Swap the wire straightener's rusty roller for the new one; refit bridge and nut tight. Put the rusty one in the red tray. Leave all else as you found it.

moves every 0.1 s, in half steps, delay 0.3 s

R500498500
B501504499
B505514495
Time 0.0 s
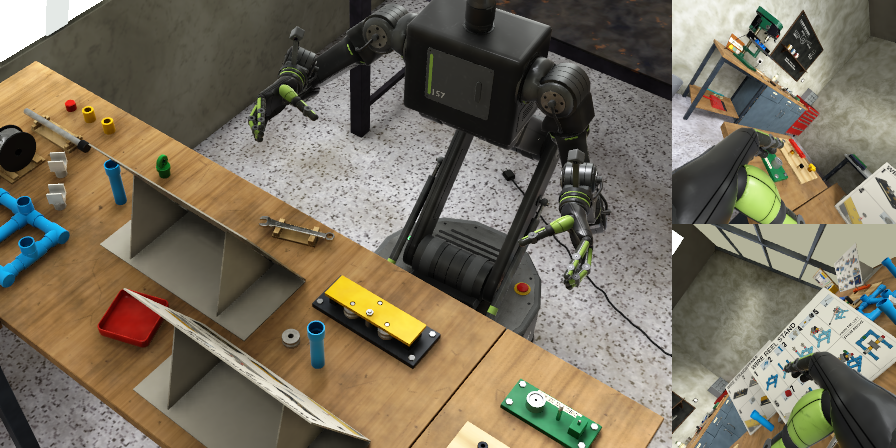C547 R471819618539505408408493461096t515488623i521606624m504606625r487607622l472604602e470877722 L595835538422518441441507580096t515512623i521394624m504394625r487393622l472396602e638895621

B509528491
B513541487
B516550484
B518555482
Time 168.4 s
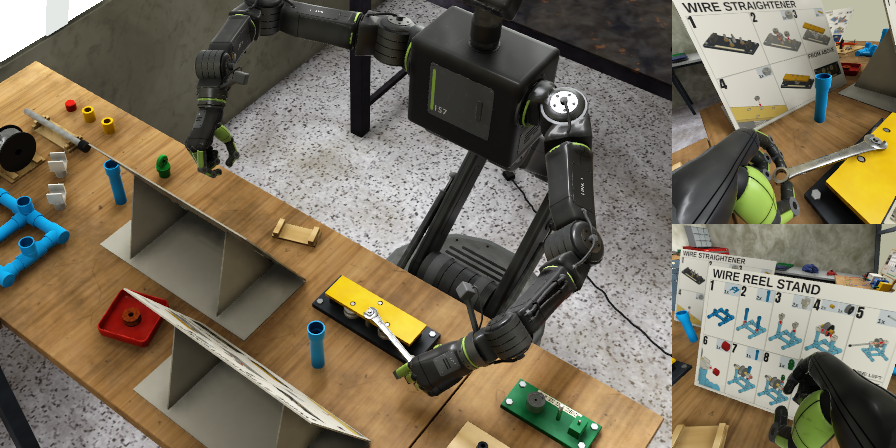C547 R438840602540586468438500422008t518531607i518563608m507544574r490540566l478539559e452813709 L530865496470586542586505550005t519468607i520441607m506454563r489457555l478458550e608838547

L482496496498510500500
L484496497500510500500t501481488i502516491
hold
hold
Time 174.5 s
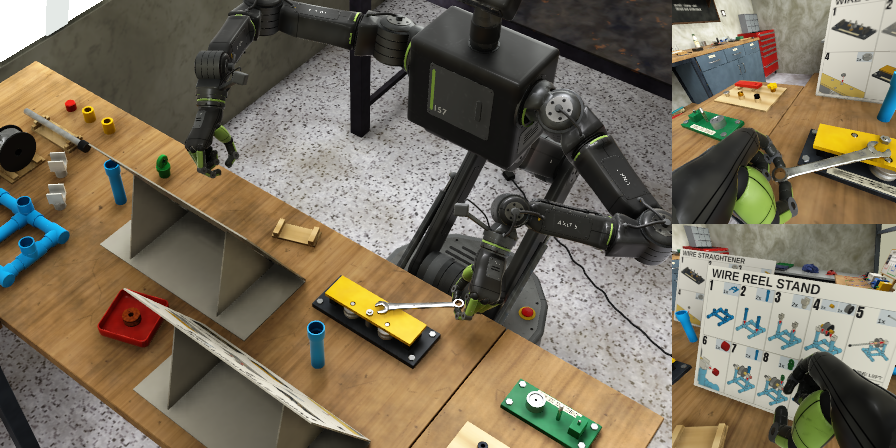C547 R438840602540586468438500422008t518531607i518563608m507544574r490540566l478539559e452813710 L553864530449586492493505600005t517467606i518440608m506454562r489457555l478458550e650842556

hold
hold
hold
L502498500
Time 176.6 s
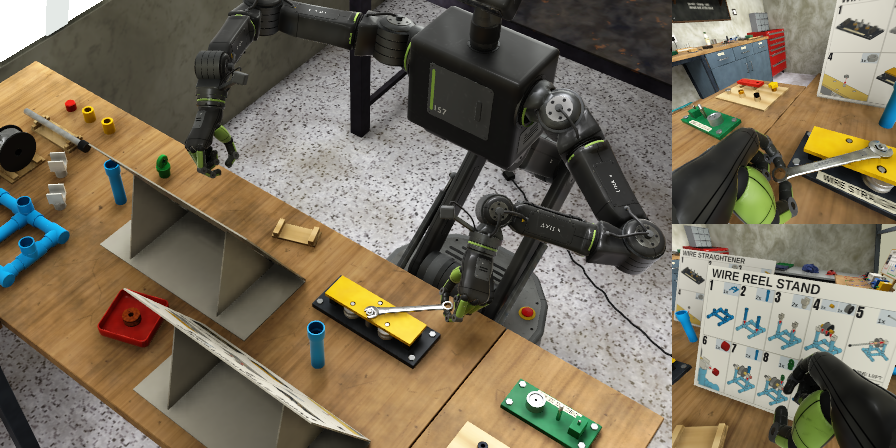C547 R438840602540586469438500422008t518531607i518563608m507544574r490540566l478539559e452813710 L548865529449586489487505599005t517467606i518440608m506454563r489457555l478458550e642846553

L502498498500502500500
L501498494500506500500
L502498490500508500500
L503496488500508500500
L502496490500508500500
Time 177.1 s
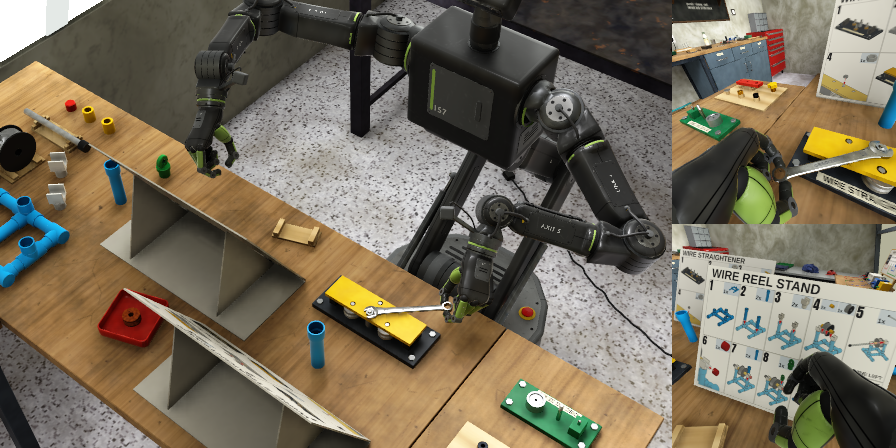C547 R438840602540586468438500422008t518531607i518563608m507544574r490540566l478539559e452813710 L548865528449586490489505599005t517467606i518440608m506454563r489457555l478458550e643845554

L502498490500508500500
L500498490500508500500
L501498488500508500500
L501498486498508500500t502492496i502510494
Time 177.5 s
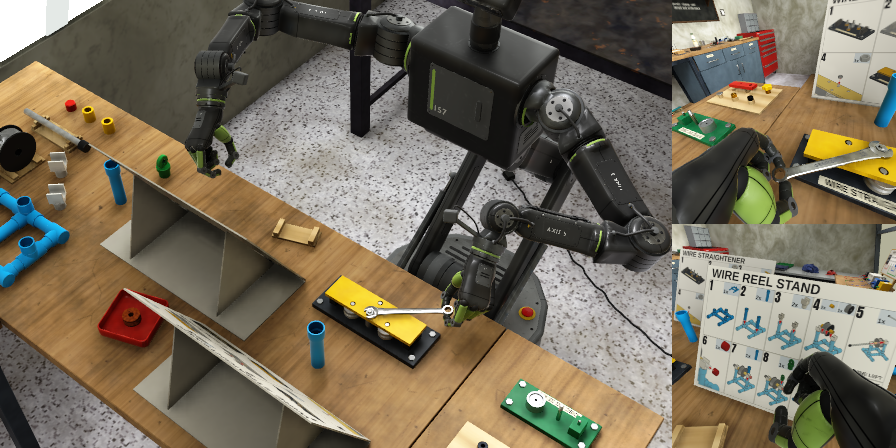C547 R438840602540586468438500422008t518531607i518563608m507544574r490540566l478539559e452813710 L548865526449586493495505600005t517467606i519440608m506454563r489457555l478458550e646844554

L501498484498508500500t502490494i502512493
L500498482500508502500t502487493i502513492
L500498480500508502500t502485492i503514492
L501498478500508500500t502483491i504516491
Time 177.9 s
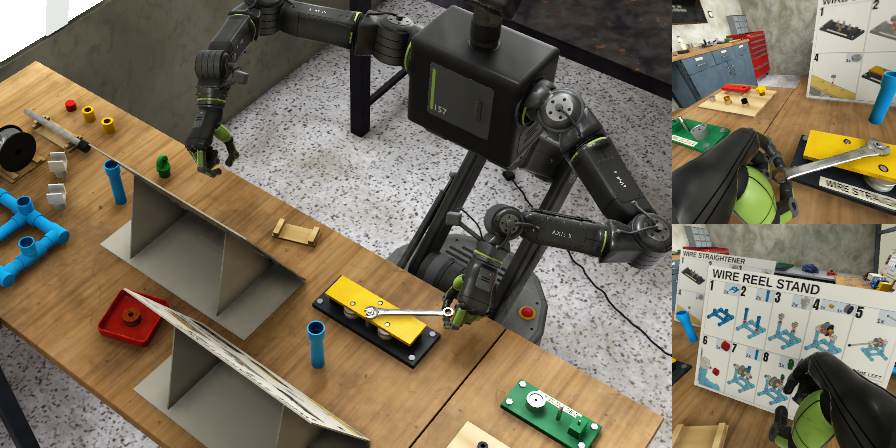C547 R438840603540586468438500422008t518531607i518563608m507544574r490540566l478539559e452813710 L548865525449586497502505600005t518468606i519441607m506454563r489457555l478458550e647843555

L499498477500506500500t502482490i504516490
L497496475500506500500
L497498475500508500500
L497498477500508500500
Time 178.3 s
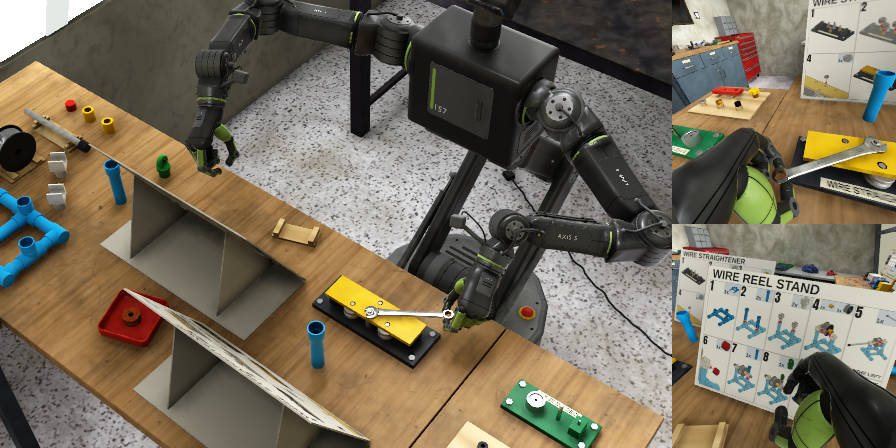C547 R438840603540586468438500422008t518531607i518563608m507544574r490540566l478539559e452813710 L547865523448586500509505599005t518468606i518442607m506454563r489457555l478458550e649842555

L498498479500506500500
L497496477500506500500
L497496477500508500500
L497498477500508500500
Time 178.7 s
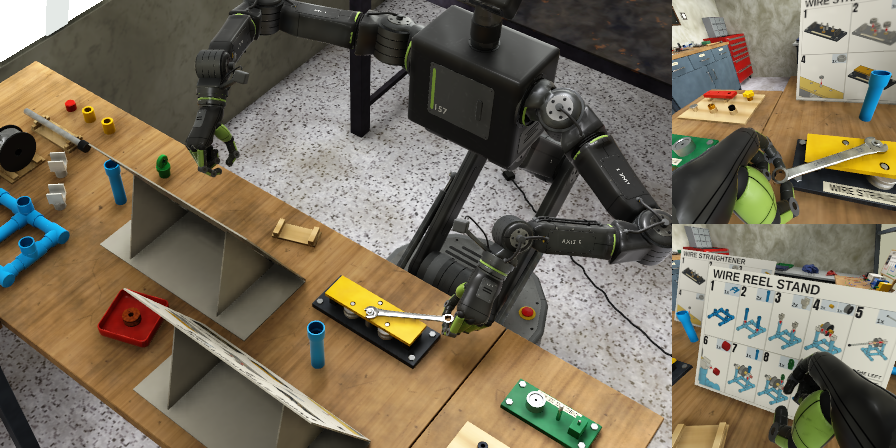C547 R438840603540586468438500422008t518531607i518563608m507544574r490540566l478539559e452813710 L547865521449586504516505599005t518468606i518442607m506454563r489457555l478458550e650842556

L495498478500508500500
L495496476500508500500
L495496476500508502500
L495498478500506502500
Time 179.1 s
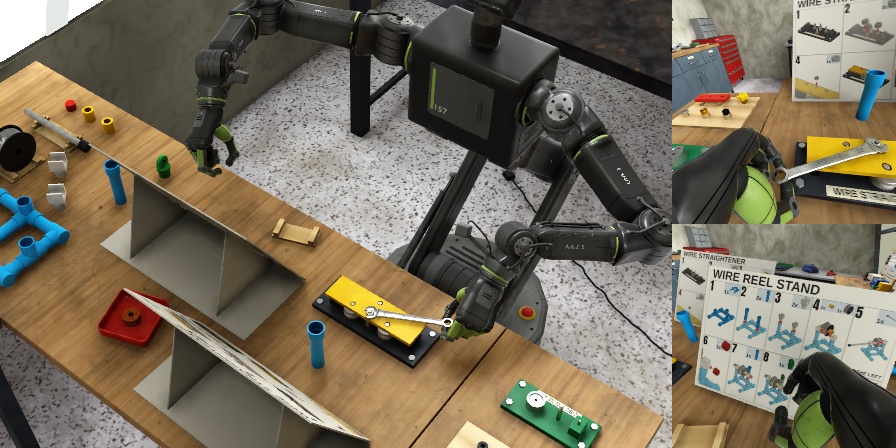C547 R438840603540586468438500422008t518531607i518563608m507544574r490540566l478539559e452813710 L546865518449586508523505597005t518468607i518442607m506454563r489457555l478458550e650841555

L495498478500506500500
L493496478500508500500
L493498478500508500500
L493498478500508500500
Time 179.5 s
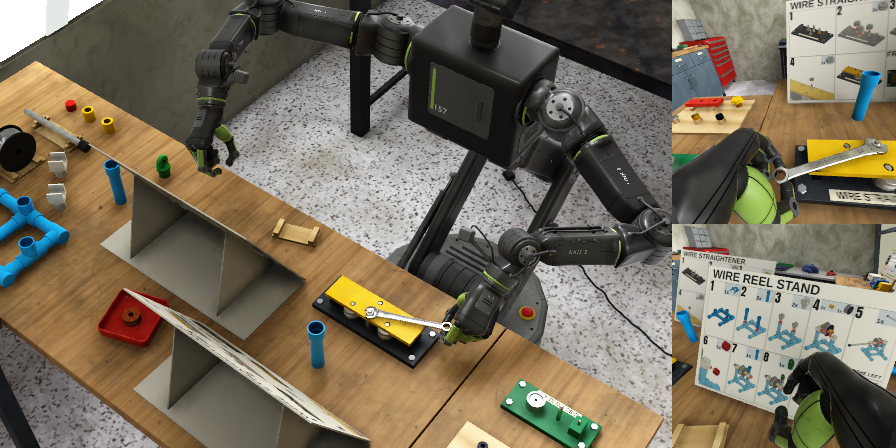C547 R438840603540586468438500422008t518531607i518563608m507544574r490540566l478539559e452813710 L546865516449586510528505596005t519469607i518442607m506454563r489457555l478458550e650841555

L491498477500508500500
L491498476500508500500
L491498477500508500500
L490496479500506500500
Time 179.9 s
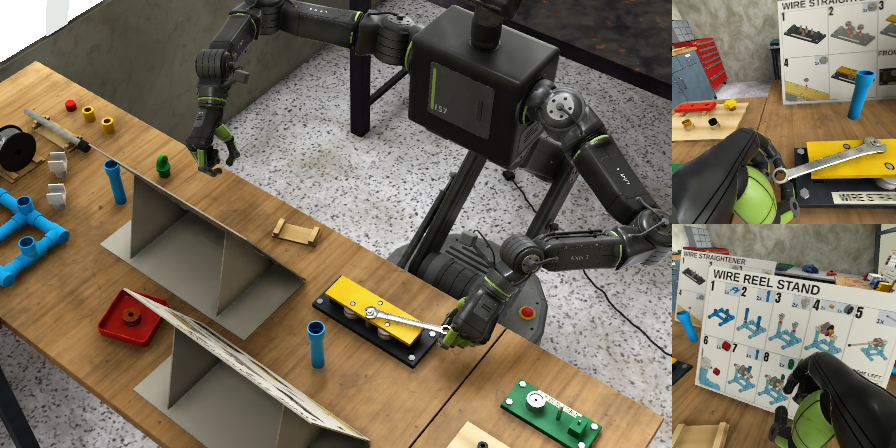C547 R438840603540586468438500422008t518531607i518563608m507544574r490540566l478539559e452813710 L545865514450586514534505594005t519469607i518442607m506454563r489457555l478458550e649841555

L490496479500506500500
L490498479500508500500
L490498481500508500500
L488496479500508500500
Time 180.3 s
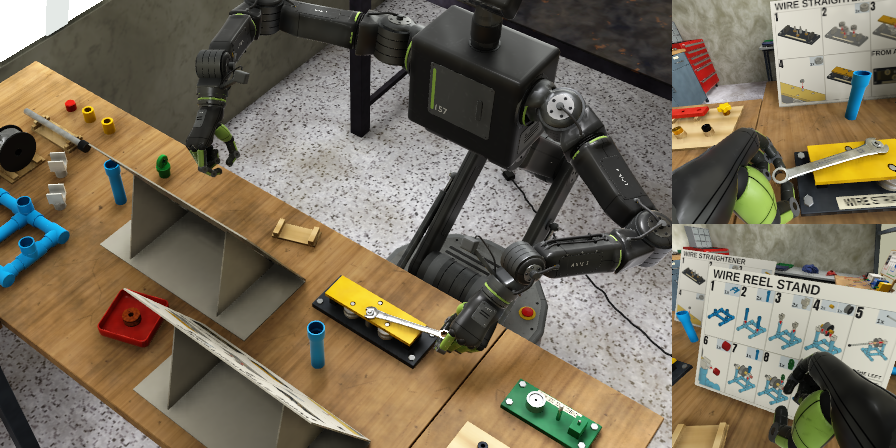C547 R438840603540586468438500422008t518531607i518563608m507544574r490540566l478539559e452813710 L544865512452586517541505591005t519469607i518442607m506454563r489457555l478458550e647841554

L498502498500500500500
L500500498
hold
hold
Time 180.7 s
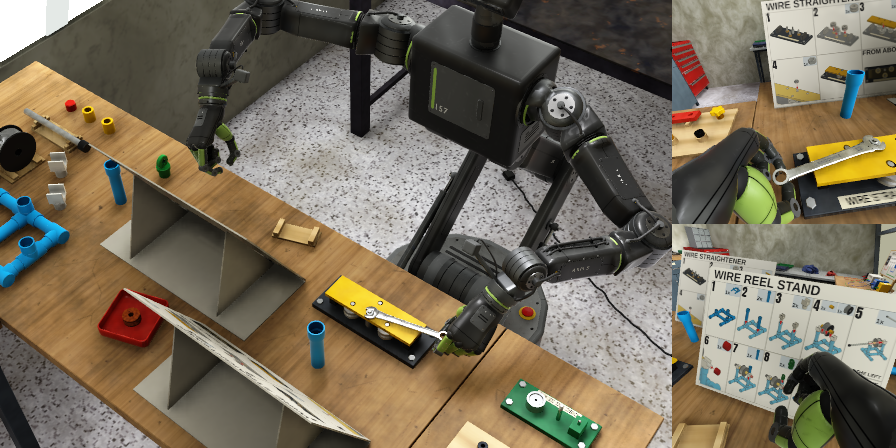C547 R438840603540586468438500422008t518531607i518563608m507544574r490540566l478539559e452813709 L544865512452586518544505590005t519469607i518442607m506454563r489457555l478458550e647841554

hold
hold
L495496493500502500500
L496496491500504500500
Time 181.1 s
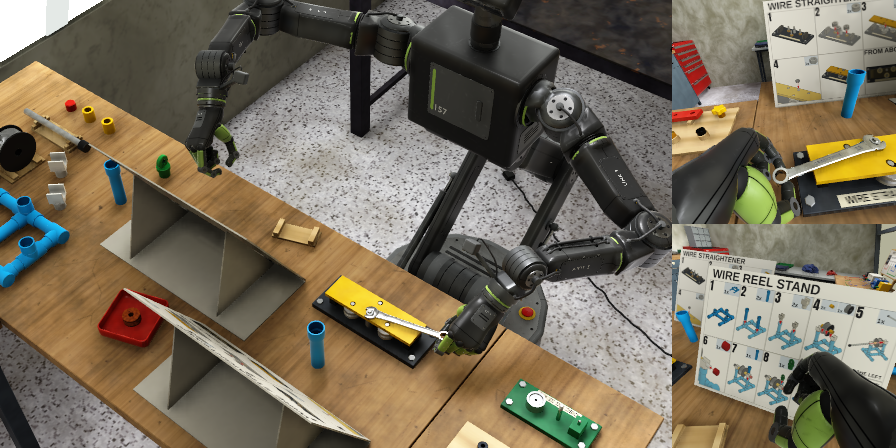C547 R438840603540586468438500422008t518531607i518563608m507544574r490540566l478539559e452813710 L544865512452586518544505590005t519469607i518442607m506454563r489457555l478458550e647841554

L494496489500504502500
L493496486500504502500
L493496484500506500500
L492498482500506500500
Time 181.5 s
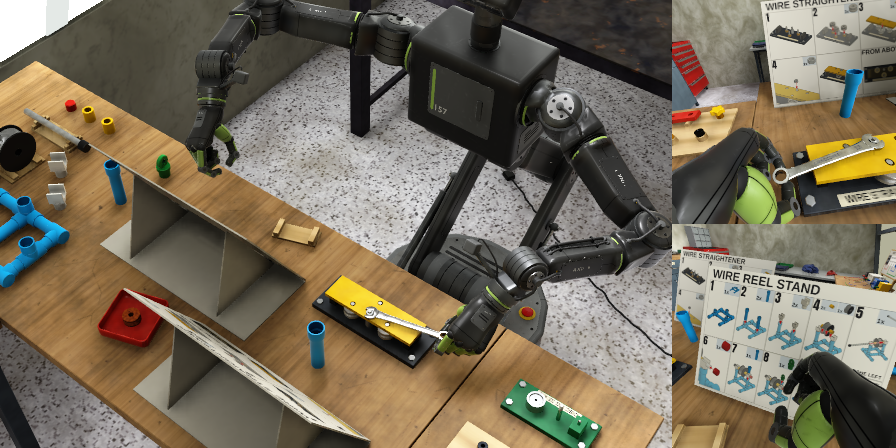C547 R438840603540586468438500422008t518531607i518563608m507544574r490540566l478539559e452813710 L544865512453586520546505589006t519469607i518442607m506454563r489457555l478458550e647841554

L490498479500504500500
L499502496500500500500
L498500498
hold
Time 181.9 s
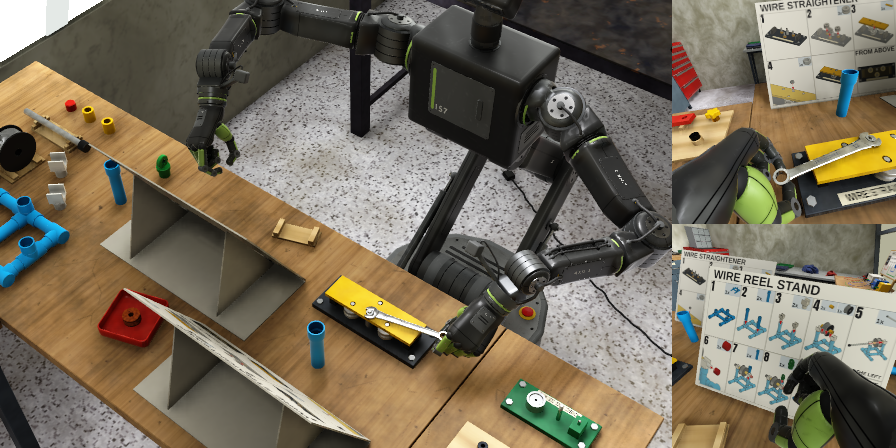C547 R439840603540586468438500422008t518531607i518563608m507544574r490540566l478539559e452813710 L544865512453586522550505587006t520470608i519444606m506454563r489457555l478458550e646842554

L497496493
hold
hold
L500496498500492500500
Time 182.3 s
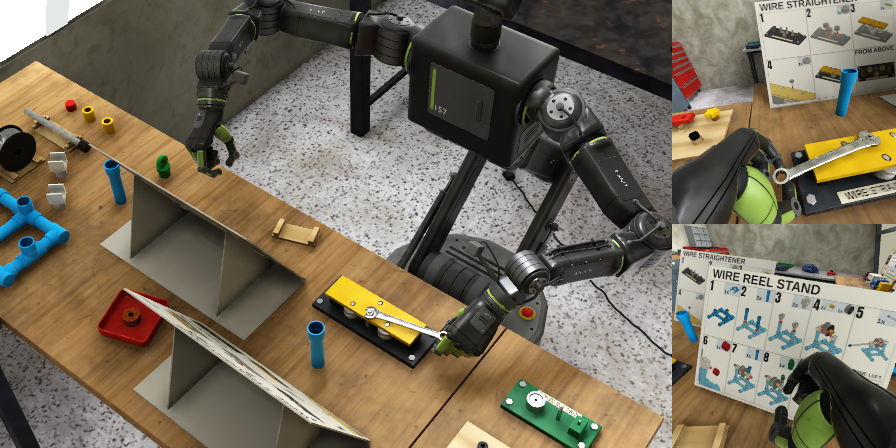C547 R438840603540586468438500422008t518531607i518563608m507544574r490540566l478539559e452813709 L544865512453586522549505587006t520470608i519443607m506454563r489457555l478458550e647841554

L503494505500482500500
L504496509500478500500
L506496511500478500500
L504496509500486500500t501483490i504517489
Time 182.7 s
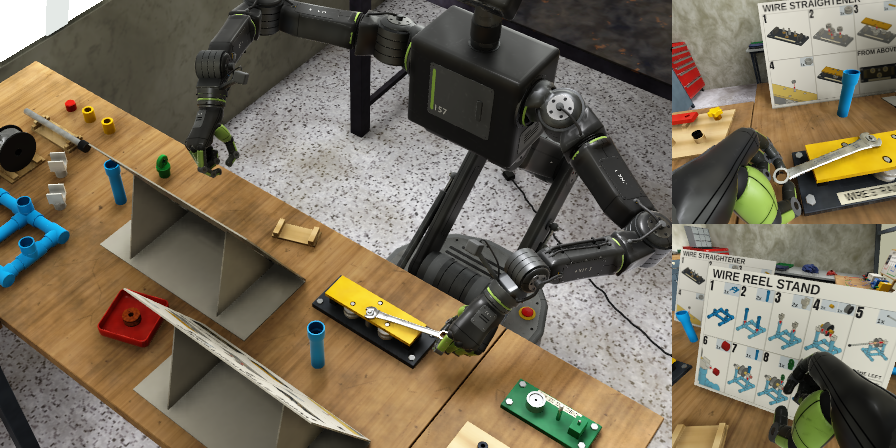C547 R438840602540586468438500422008t518531607i518563608m507544574r490540566l478539559e452813710 L545865512452586518544505590005t520469607i518442607m506454563r489457555l478458550e648841554

L505498505t501485492i504516490
L505500503t501490494i503513492m500500499
L508498502t501491495i503512493
L510498500t501489494i503514492
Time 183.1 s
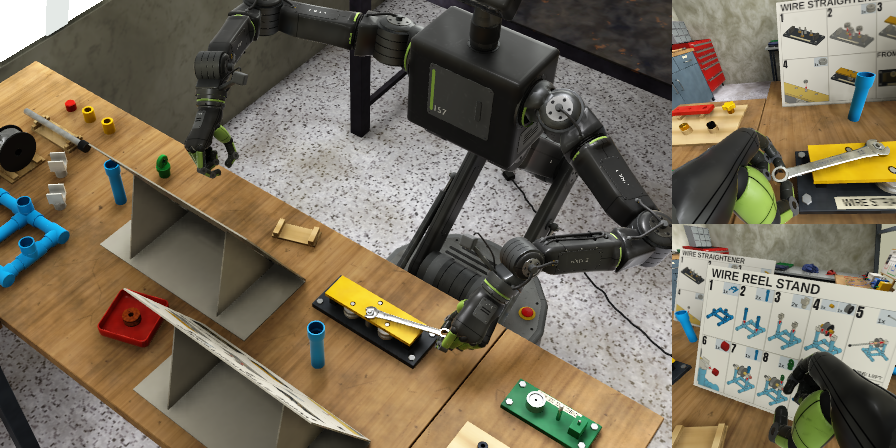C547 R438840602540586469438500422008t518531607i518563608m507544574r490540566l478539559e452813710 L545865514450586513534505594005t518468606i518441607m506454563r489457555l478458550e649841555

L510498500t500493496i501511494
Lt499494497i499510494
Lt500495497i501509495
Lt501494496i502510494
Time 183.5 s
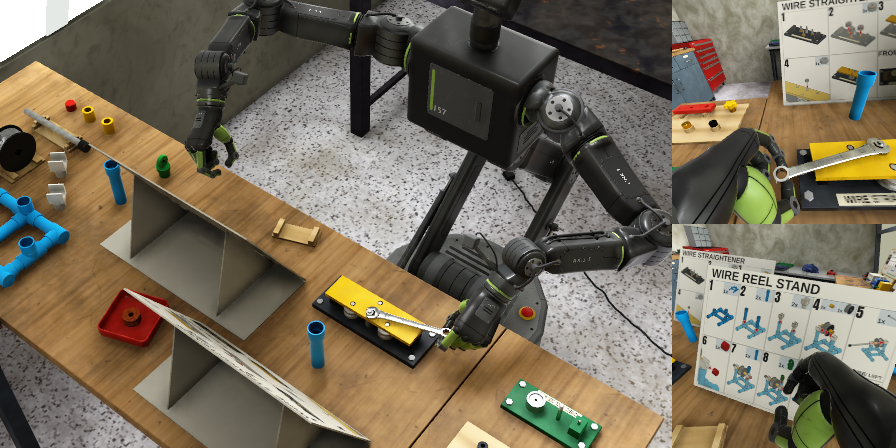C547 R438840602540586469438500422008t518531607i518563608m507544574r490540566l478539559e452813710 L547865514450586513534505594005t519468607i518440607m506454562r489457555l478458550e650841555

Lt501495497i502509495
L502496500m500500501
L508496500t500493496i502511493
L516496500500498500500t501494497i502510494
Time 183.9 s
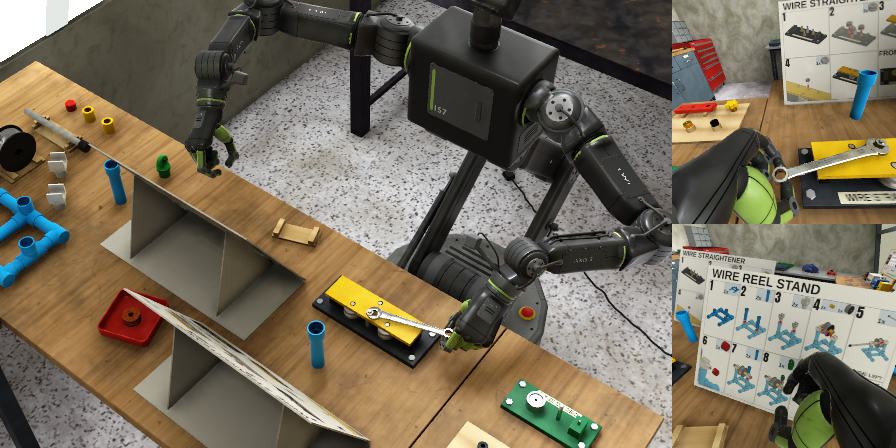C547 R438840602540586468438500422008t518531607i518563608m507544574r490540566l478539559e452813710 L547865514450586513534505594006t519468607i518440607m506454562r489457555l478458550e650841556

L522498503500496500500t501495497i502509494
L521498505500494500500t501493496i502511493
L521498505500494500500t500495497i501509495
L518498504500496500500
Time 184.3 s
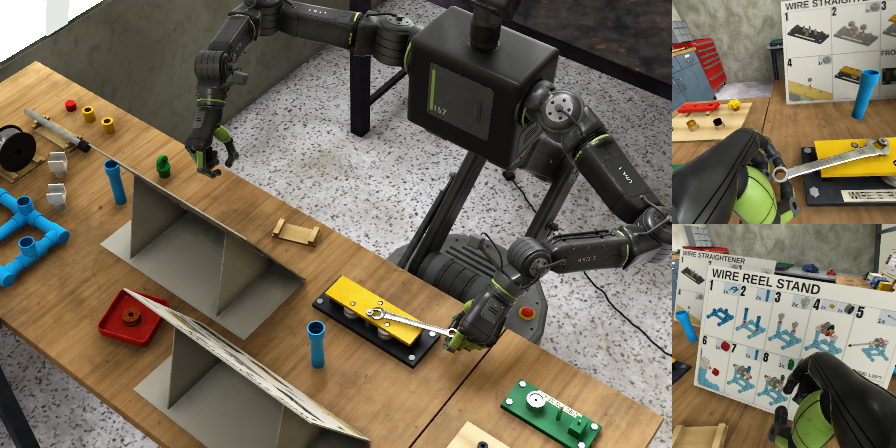C547 R438840602540586469438500422008t518531607i518563608m507544574r490540566l478539559e452813710 L550865514450586513533505594006t519468607i519441607m506454563r489457555l478458550e653839557

L509498496500502500500
L499498485500512500500
L489498475500520500500
L485498468500526500500
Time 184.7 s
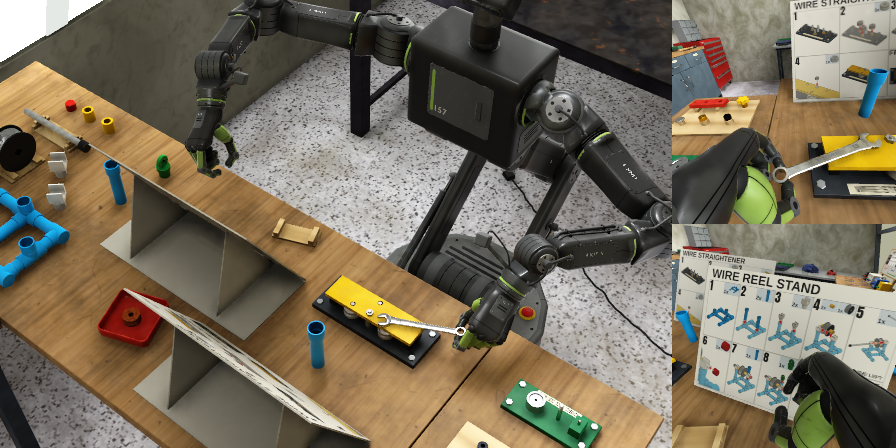C547 R438840602540586468438500422008t518531607i518563608m507544574r490540566l478539559e452813710 L553865514450586512531505595006t520469607i518441607m506454563r489457555l478458550e656838558

L483498467500528500500
L482496469500528502500t500493496i502511494
L487496477500522502500t501490495i503512493
L491496486498514500500t501488494i503514491
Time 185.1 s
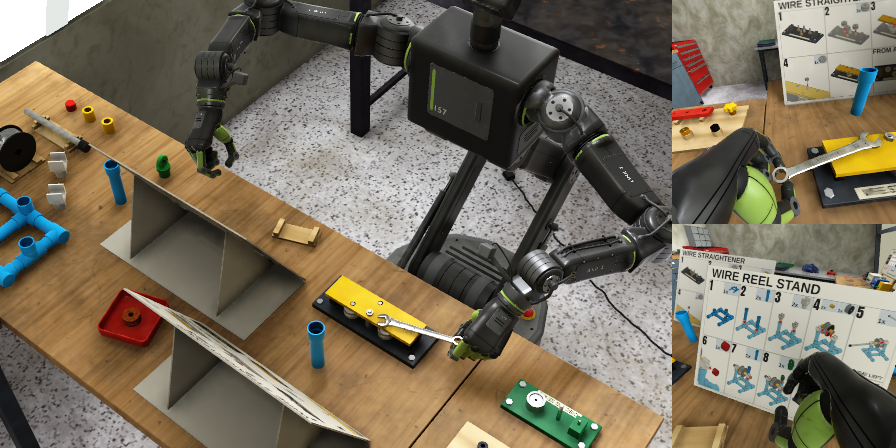C547 R438840602540586469438500422008t518531607i518563608m507544574r490540566l478539559e452813710 L549865506454586523550505586006t520469607i518441607m506454563r489457555l478458550e650840555

L495498495498508500500t500489495i502513492
Lt500494497i499509495m500500499
Lt500495497i500508496
hold
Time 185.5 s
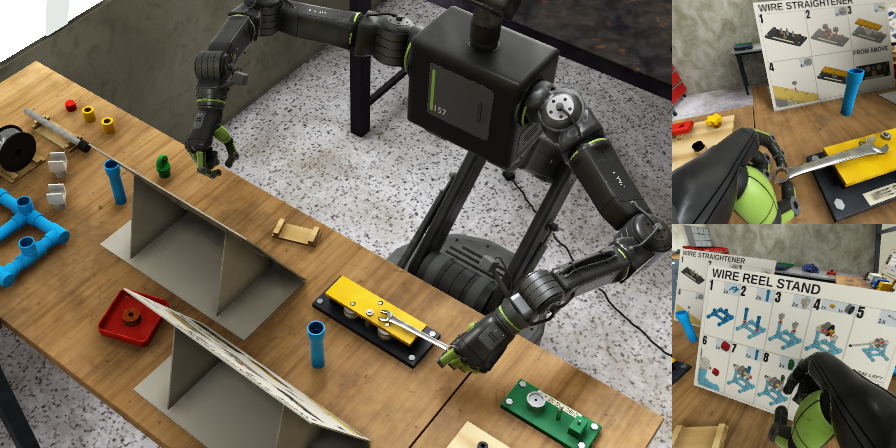C547 R438840602540586469438500422008t518531607i518563608m507544574r490540566l478539559e452813710 L547865504456586527559505581006t519469607i520441606m506454563r489457555l478458550e644842553

L502498502500498500500
L505498507500494500500
L505498515500490500500
L506498520500486500500
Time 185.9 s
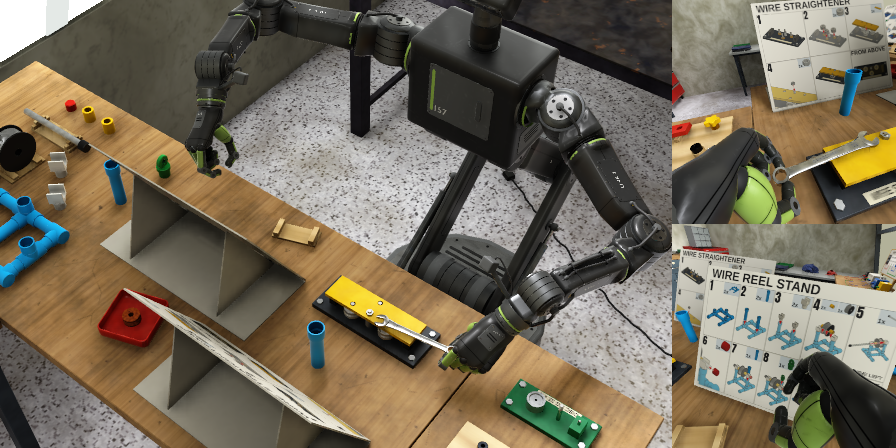C547 R438840602540586468438500422008t518531607i518563608m507544574r490540566l478539559e452813710 L547865504456586526558505581006t520469607i518441606m506454562r489457555l478458550e644842553

L505498522500484500500
L506498520500488500500
L503498513500492500500
L503498507
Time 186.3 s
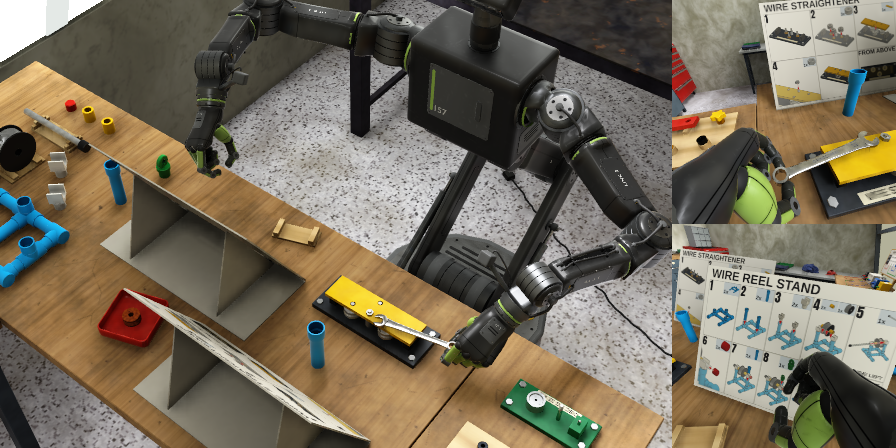C547 R438840602540586468438500422008t518531607i518563608m507544574r490540566l478539559e452813710 L548865508453586521549505587006t520469607i518441606m506454562r489457555l478458550e648841555

L501498504
hold
hold
hold
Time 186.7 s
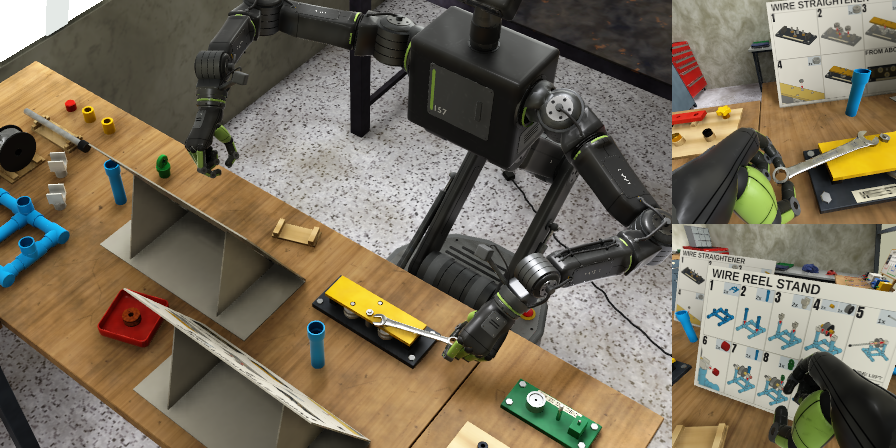C547 R438840602540586469438500422008t518531607i518563608m507544574r490540566l478539559e452813710 L549865509453586520547505588006t520469607i518441606m506454562r489457555l478458550e650840555

L505494495500502500500
L510490490500506500500
L508492490500512500500
L504496491500516500500
L497500497500518500500e487498493
L492502500500518500500
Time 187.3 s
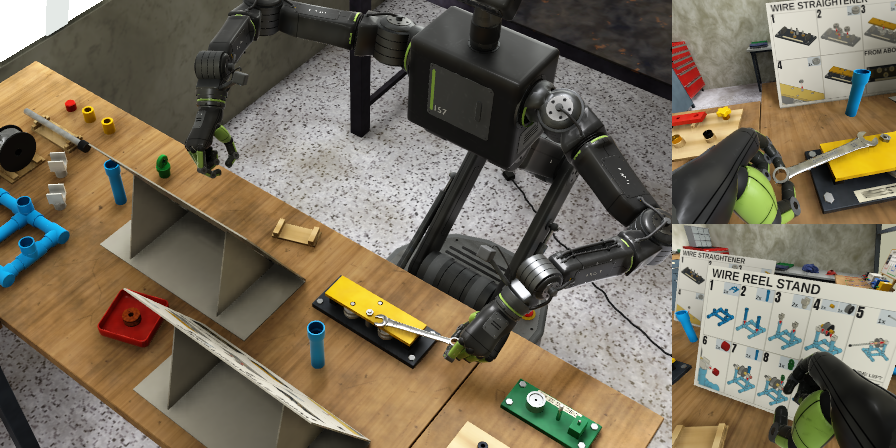C547 R438840602540586469438500422008t518531607i518563608m507544574r490540566l478539559e452813710 L550864507454586523551505586006t520469607i518441606m506454562r489457555l478458550e649840555

L491502502500516500500
L493500505500514502500
L495500505500510502500
L497500503500506500500
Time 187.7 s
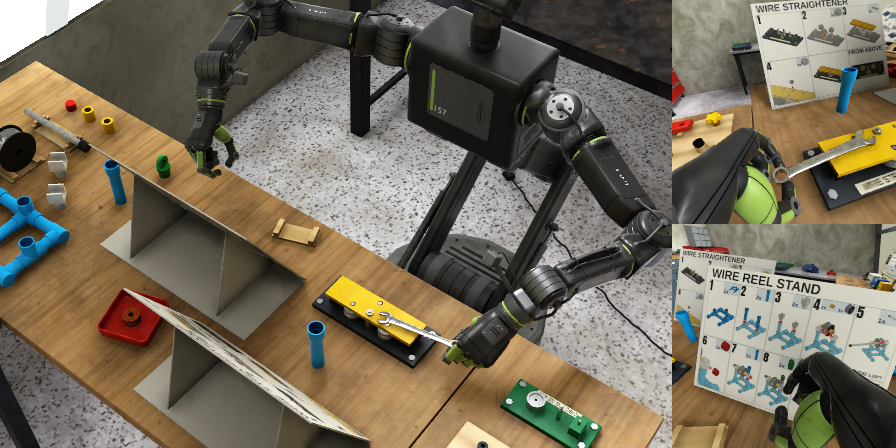C547 R438840602540586469438500422008t518531607i518563608m507544574r490540566l478539559e452813710 L548865507457586529562504578006t520469607i518441606m506454562r489457555l478458550e646840553

hold
L500498502500502500500
hold
hold
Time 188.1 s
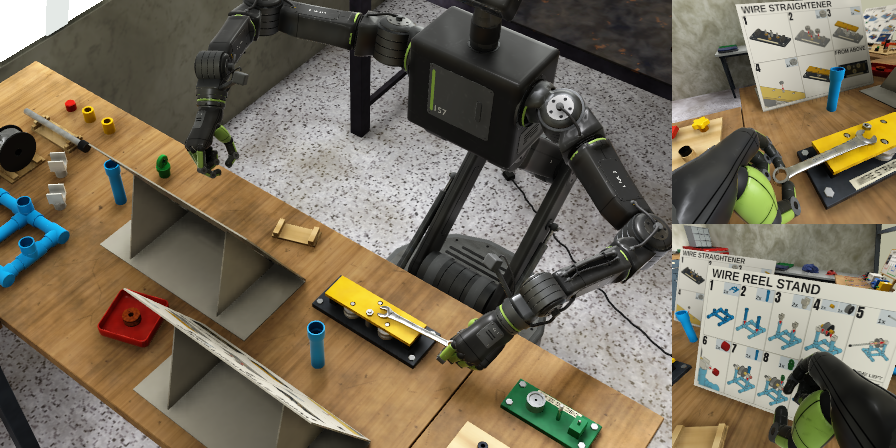C547 R438840602540586469438500422008t518531607i518563608m507544574r490540566l478539559e452813710 L548865507459585531566505575006t520469607i518441606m506454562r489457555l478458550e645841553

Lt500496499i501507497
Lt500499499i500502499
Lt500501500i500499500
Lt500503501i500497500
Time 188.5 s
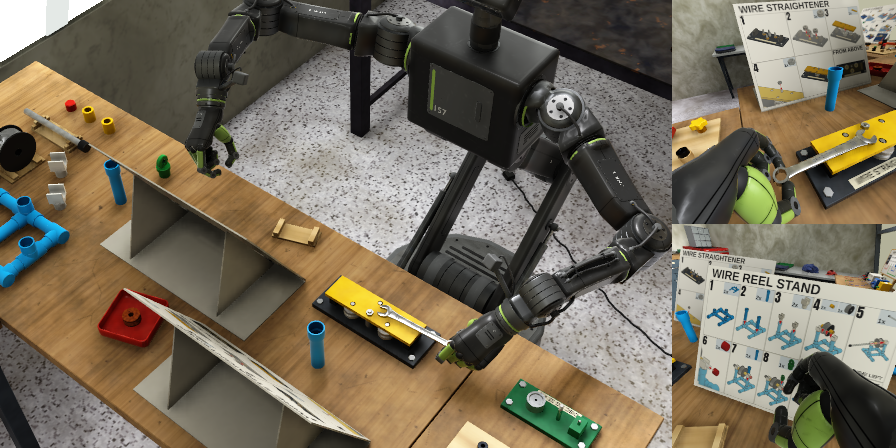C547 R438840602540586469438500422008t518531607i518563608m507544574r490540566l478539559e452813710 L547865507459585532567505574006t520469607i518441606m506454562r489457555l478458550e644841553

Lt500505501i500496500
hold
Lt499501498i499497500m500501503r500501502l500501501
Lt498499498i499498501m500502507r500502506l501502505
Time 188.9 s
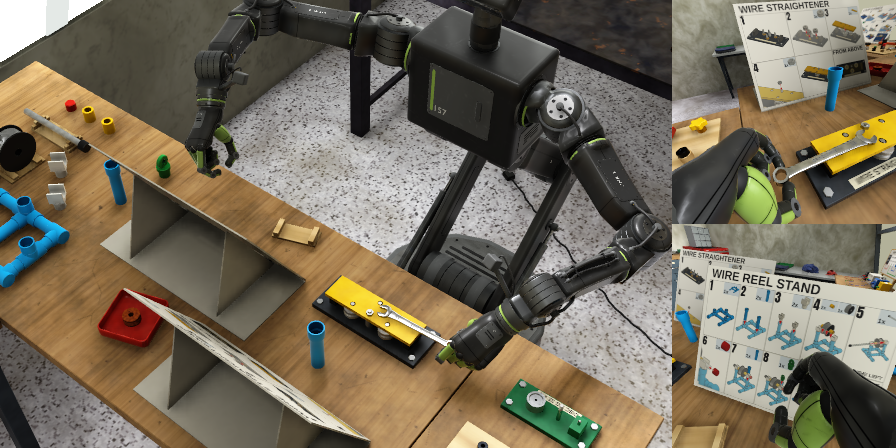C547 R438840602540586469438500422008t518531607i518563608m507544574r490540566l478539559e452813710 L547865507459585532567505574010t520472608i518438606m506454562r489457555l478458550e644841553

Li499498501m500501508r500501504l501502504
Lm500501507r500502506l501501506
L500496502m500500505r500501505
L497490503t499500500l500501504
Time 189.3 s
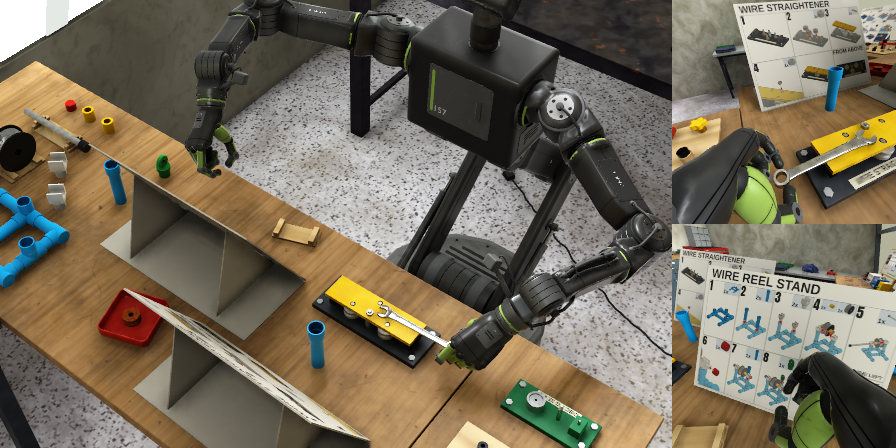C547 R438840602540586469438500422008t518531607i518563608m507544574r490540566l478539559e452813710 L547865507459585532567505574013t519473607i518435607m506456567r490458559l478460553e644841553

L492486507m500500502l500500502
L485484511498498500500r500500502
L480484518498496498500m500500501l501500501
L472490523498494498500
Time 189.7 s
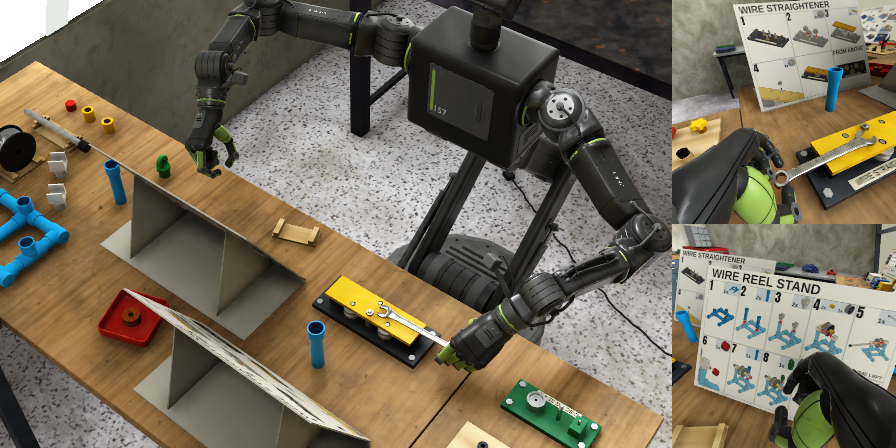C547 R438840602540586469438500422008t518531607i518563608m507544574r490540566l478539559e452813710 L547864508459585532567505574013t518473607i517434608m506457573r490459565l478461559e644841553

L466498525498494498500
L463502527498492500500
L466500525498492500500
L472500523498494498500
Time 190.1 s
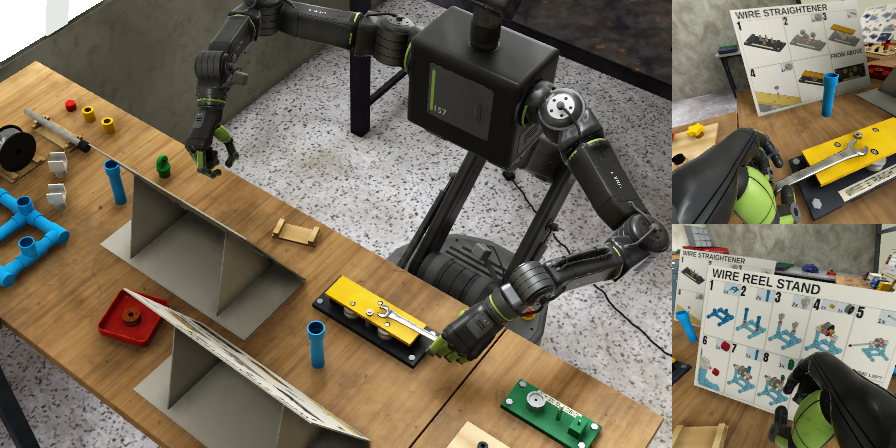C547 R438840602540586469438500422008t518531607i518563608m507544574r490540566l478539559e452813710 L540862512459587529564505577013t517473607i517434608m506457574r490459566l479461560e641841551

L477502520498496498500
L485506513498496500500
L490508508
L497504505
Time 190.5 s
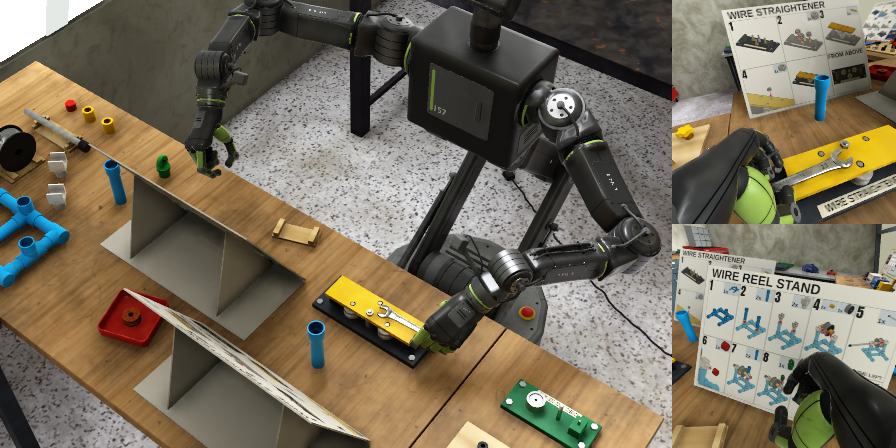C547 R438840602540586469438500422008t518531607i518563608m507544574r490540566l478539559e452813710 L534863516459587526560505580013t517473607i517434608m506457574r490459566l479461560e637842551

hold
hold
L505504503500498500500t500496500i501505500
L507506504500496500500
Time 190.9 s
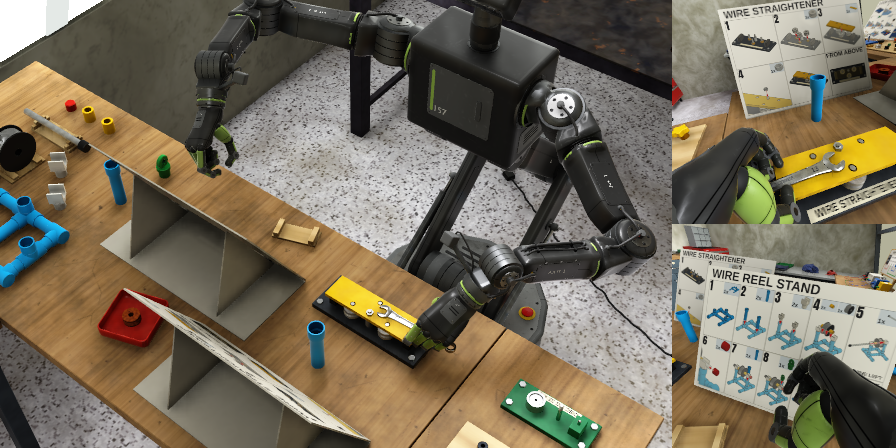C547 R438840602540586468438500422008t518531607i518563608m507544574r490540566l478539559e452813710 L532864517458587525559505581012t518472606i517434608m506457574r490459566l479461560e637843550

L508506502t500496501i501505500
Li500505500
Li500505500
Lt498498500i500505500
Lt498497500i500505500
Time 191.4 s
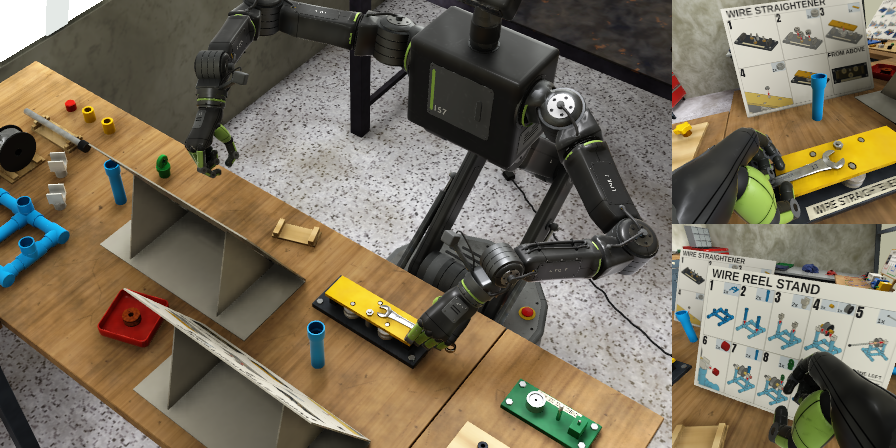C547 R438840603540586468438500422008t518531607i518563608m507544574r490540566l478539559e452813710 L533864518458587524557505582005t519468606i518439608m506457574r490459566l479461560e638843551

Lt498501500i500501500
Lt499499499i501502498m500500499r500500499l500500499
L502504500t499497498i501504497m500500497r500500497l500500497
L502496500t499497499l501500497
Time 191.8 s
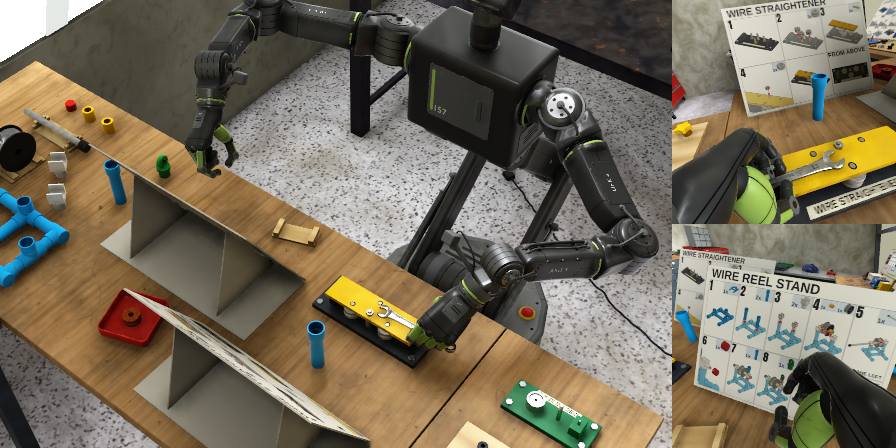C547 R438840602540586468438500422008t518531607i518563608m507544574r490540566l478539559e452813710 L533864517457587524557505582002t519467606i518443609m506457574r490459566l479461560e638843551

L502486500t499497499m500500497r500500497
L502470500500500500500m500500497r500500497l501499498
L499458506500498500500t499499499i500503499m500500497l500500498
L485460523500496500500m500500497r500499498l500499498
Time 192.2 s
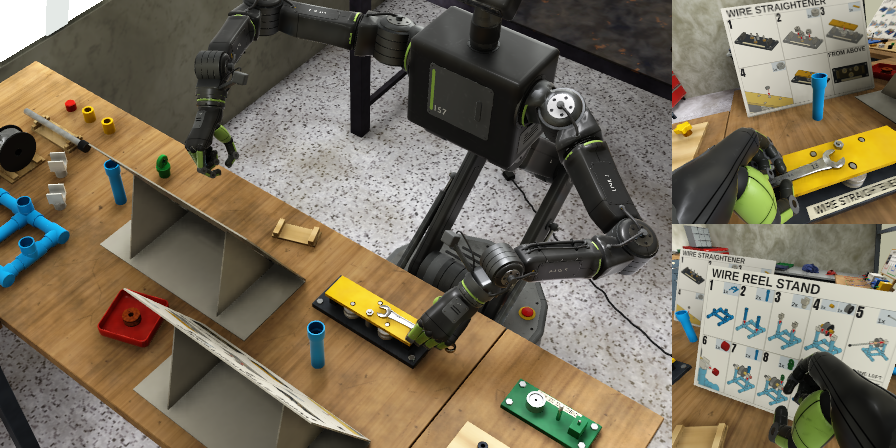C547 R438840602540586469438500422008t518531607i518563608m507544574r490540566l478539559e452813710 L533864517458587524557505582002t519467606i519443608m506457571r490460563l479461557e637842551

L471468541500494502500m500500499
L460478553502494500500t500498498e469494491
L449484565502494500500i501504498m500499500r500499499
L443488573500492500500t500496498i501505498m500499499l500500499
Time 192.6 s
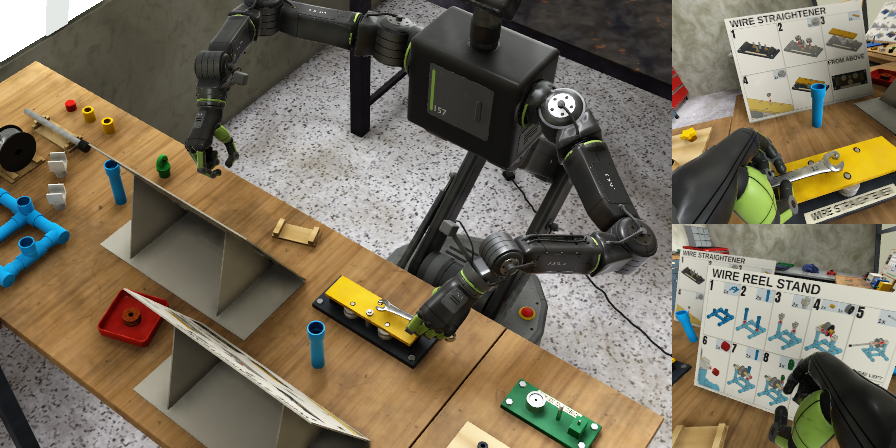C547 R438840602540586468438500422008t518531607i518563608m507544574r490540566l478539559e452813710 L530856522457587523555505583002t518467607i518443608m506457567r490459560l479460555e634840549

L440492579500492502500m500499498r500499498
L437496582500494502500t500496498l500499498
L437498580500494500500i501505497m500500498r500500498
L437500582500492500500r500500499e413504503
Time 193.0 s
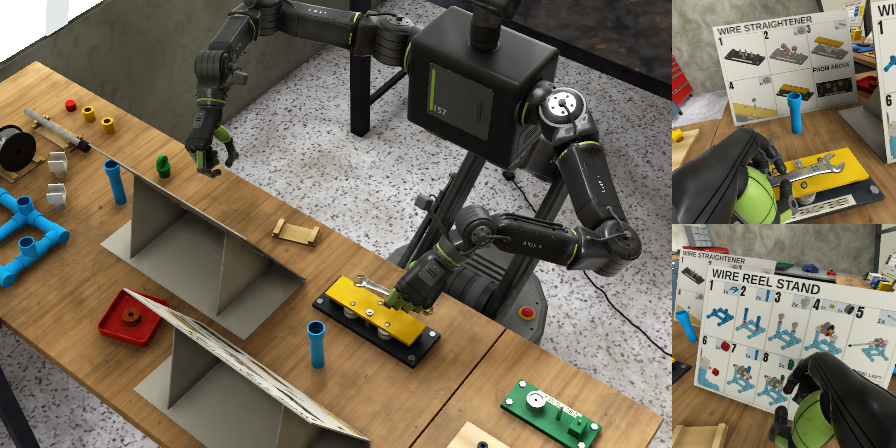C547 R438840602540586469438500422008t518531607i518563608m507544574r490540566l478539559e452813710 L519854535456587521551505586002t518467607i519443609m506456567r490458560l478460554e623841547

L437504582502492500500e416506508
L437506582502494500500e411506515
L437508580500494502500e411506521
L439510581500492502500
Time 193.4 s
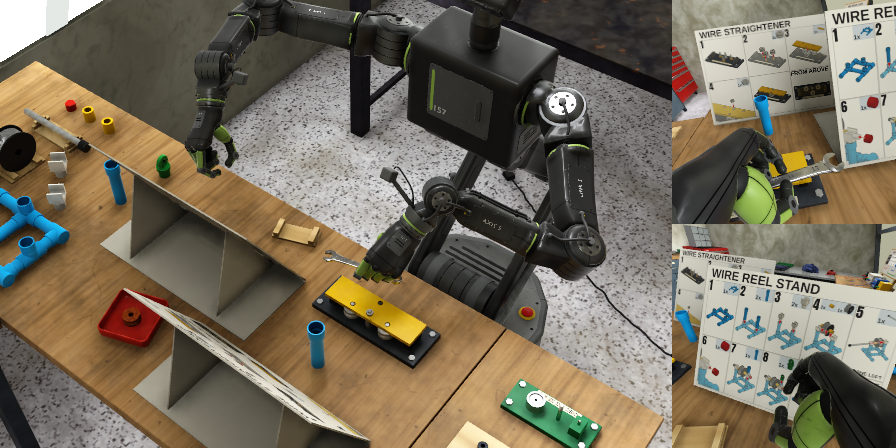C547 R438840602540586469438500422008t518531607i518563608m507544574r490540566l478539559e452813710 L504854552454587519546505589002t518467607i519443608m506456565r490458558l478459552e605843548

L440512579500492500500
L443514573500494500500
L450516567500494502500
L458518558500494502500e441504536
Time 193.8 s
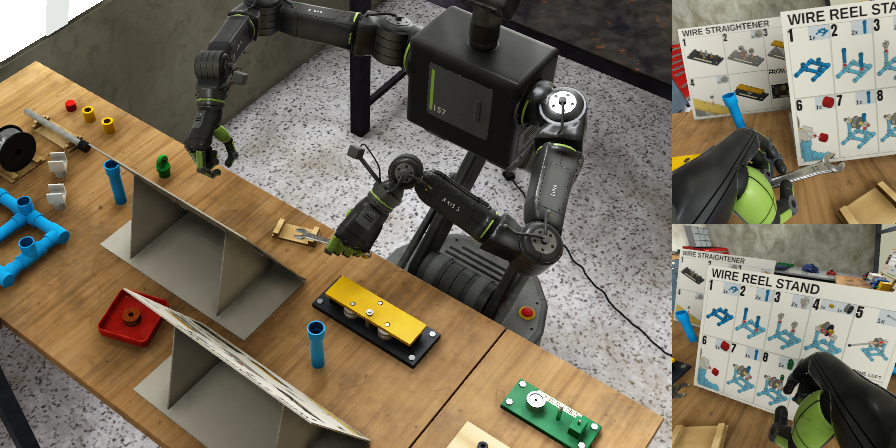C547 R438840602540586469438500422008t518531607i518563608m507544574r490540566l478539559e452813710 L490856569452586517541505591002t518467607i519443608m506456565r490458558l478459552e585845554

L465518550500494502500e450502534
L473518539500494500500e461506530
L481520531502496500500e472510527
L487520520e484512519
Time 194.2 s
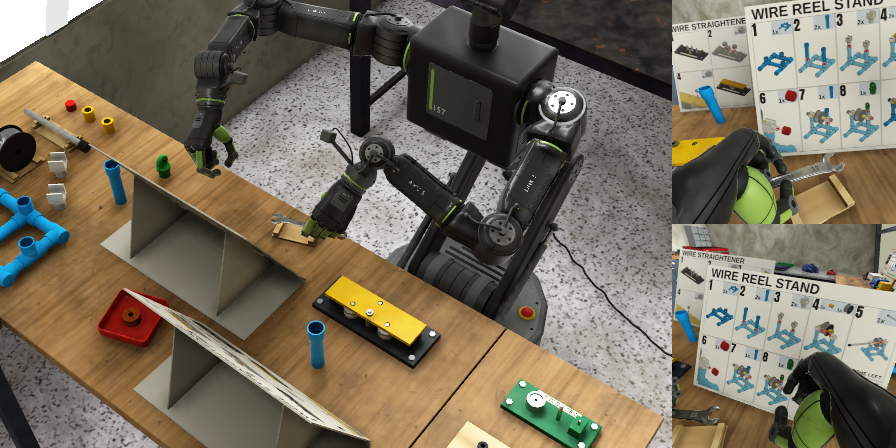C547 R438840602540586468438500422008t518531607i518563608m507544574r490540566l478539559e452813710 L477861584451586514536505593002t518467607i519443608m506456565r490458558l478459552e571846562

L495516511500498502500e492508510
L501508504
L502500500
hold
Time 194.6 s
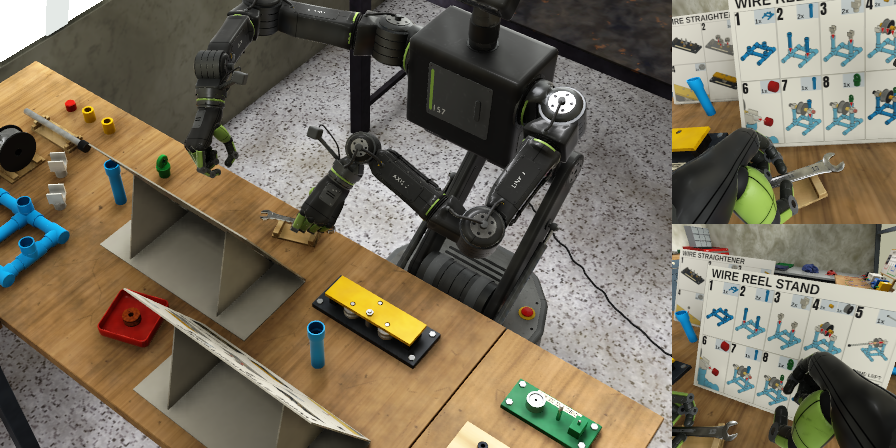C547 R438840602540586468438500422008t518531607i518563608m507544574r490540566l478539559e452813710 L473866589451586514534504594002t518467607i519443608m506456565r490458558l478459552e567848566

hold
L502498500502500500500
L502500498506498499500
L502504498509498498500t501495497
